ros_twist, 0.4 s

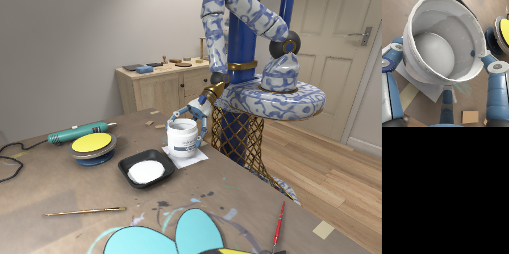R 34 -470 55, 15 -79 -59, -97 -23 7, 92, tips 0 -74 149, 40 33 152, -29 23 154. Camera 572 -790 400, -74 49 -45, 57 82 -3

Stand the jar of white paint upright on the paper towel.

twist: {linear: {x: 0.001, y: 0.000, z: -0.022}, angular: {x: 0.00, y: 0.00, z: 0.00}}
gripper: {position: 0.077}
thumb: {thumb_x: 0.000, thumb_y: 0.000, thumb_z: 0.000}
index: {index_x: 0.000, index_y: 0.000, index_z: 0.000}
middle: {middle_x: 0.000, middle_y: 0.000, middle_z: 0.000}
